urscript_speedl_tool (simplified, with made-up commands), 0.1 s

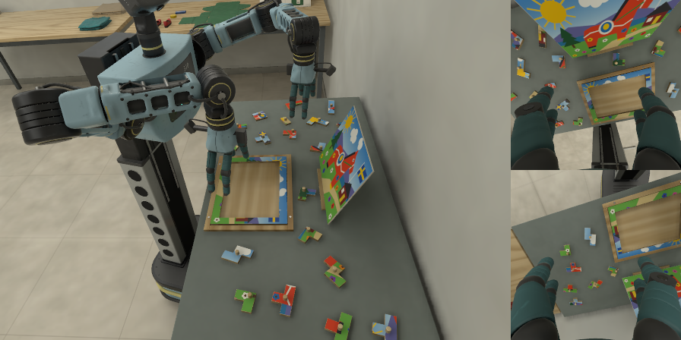R -104 530 599, 0 100 0, 32 0 95, 112, tips 19 -66 131, 19 66 131, -19 66 131, -19 -66 131. L 105 550 915, 0 100 0, -31 0 -95, 112, tips 19 66 131, 19 -66 131, -19 -66 131, -19 66 131. Base. Camera 855, -5 67 74, 100 8 0

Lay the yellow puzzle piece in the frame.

right: speedl(in_tool([0.007, 0.003, -0.003, 0.00, 0.00, 0.00]), a=5)
right: rq_move(0)
right: set_thumb([0.000, 0.000, 0.000])
right: set_index([0.000, 0.000, 0.000])
right: set_middle([0.000, 0.000, 0.000])
right: set_ring([0.000, 0.000, 0.000])
left: speedl(in_tool([-0.005, -0.040, -0.002, 0.01, -0.02, 0.09]), a=5)
left: rq_move(0)
left: set_thumb([0.000, -0.015, 0.000])
left: set_index([0.000, 0.020, 0.000])
left: set_middle([0.000, 0.020, 0.000])
left: set_ring([0.000, -0.020, 0.000])
set_base([0.000, 0.000, 0.00])
